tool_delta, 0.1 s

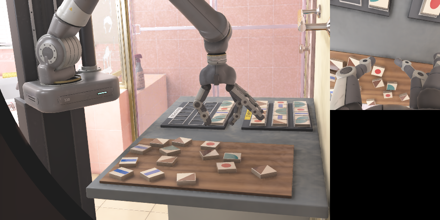R 150 395 1315, 2 100 0, 98 -2 -18, 52, tips 0 -39 176, 30 124 157, 0 36 178, -30 125 157. Base. Camera 472, -1 26 96, 100 6 0

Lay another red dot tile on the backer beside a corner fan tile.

R447507500500500496500t500500500i500500500m500500500r500501500
